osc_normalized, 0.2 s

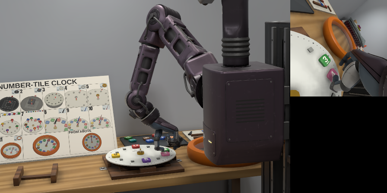R 156 -385 830, -4 21 -98, -98 -17 0, 18, tips 14 18 90, 14 61 92, 5 37 62, -8 34 54, -18 32 48. Base. Camera 391 1105 1276, -11 -98 -17, -99 12 -4

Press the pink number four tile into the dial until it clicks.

[-0.042, -0.006, -0.026, 0.000, 0.000, 0.000, 0.56, 0.000, 0.000, 0.000, 0.000, 0.000, 0.000, 0.000, 0.000, 0.000, 0.000, 0.001, 0.008, 0.000, 0.000, 0.000, 0.000, 0.000, 0.000]
